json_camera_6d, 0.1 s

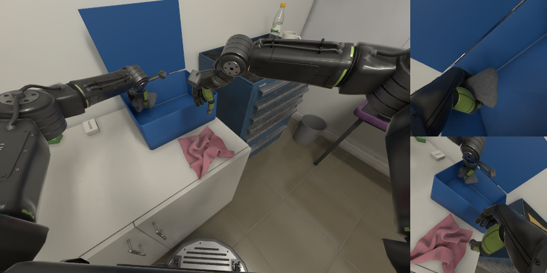R -4 -104 535, 1 66 76, -60 -60 53, 39, tips 15 20 124, 21 75 125, 4 74 125, -13 75 121, -27 77 110. L -288 -154 742, -3 63 77, 55 66 -52, 10, tips 13 -37 123, 21 -62 124, 4 -62 124, -13 -60 122, -28 -61 109. Base. Head 3 49. Camera 573, 0 -66 -75
{"right": {"position": [-0.004, -0.104, 0.535], "rotation": [-0.801, 0.456, -0.387, -0.598, -0.602, 0.529], "gripper": 0.039, "thumb": [0.015, 0.020, 0.124], "index": [0.021, 0.075, 0.125], "middle": [0.004, 0.074, 0.125], "ring": [-0.013, 0.075, 0.121], "little": [-0.027, 0.077, 0.110]}, "left": {"position": [-0.288, -0.154, 0.742], "rotation": [0.837, -0.409, 0.364, 0.547, 0.656, -0.520], "gripper": 0.010, "thumb": [0.013, -0.037, 0.123], "index": [0.021, -0.062, 0.124], "middle": [0.004, -0.062, 0.124], "ring": [-0.013, -0.060, 0.122], "little": [-0.028, -0.061, 0.109]}, "base": [0.000, 0.000, 0.000], "head": [0.049, 0.850]}

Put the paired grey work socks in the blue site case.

{"right": {"position": [-0.004, -0.103, 0.534], "rotation": [-0.801, 0.456, -0.387, -0.598, -0.602, 0.529], "gripper": 0.039, "thumb": [0.015, 0.020, 0.124], "index": [0.021, 0.075, 0.125], "middle": [0.004, 0.074, 0.125], "ring": [-0.013, 0.075, 0.121], "little": [-0.027, 0.076, 0.110]}, "left": {"position": [-0.291, -0.137, 0.770], "rotation": [0.832, -0.417, 0.366, 0.554, 0.663, -0.504], "gripper": 0.000, "thumb": [0.017, -0.050, 0.118], "index": [0.020, -0.053, 0.122], "middle": [0.004, -0.059, 0.124], "ring": [-0.013, -0.058, 0.121], "little": [-0.028, -0.062, 0.109]}, "base": [0.000, 0.000, 0.000], "head": [0.048, 0.850]}
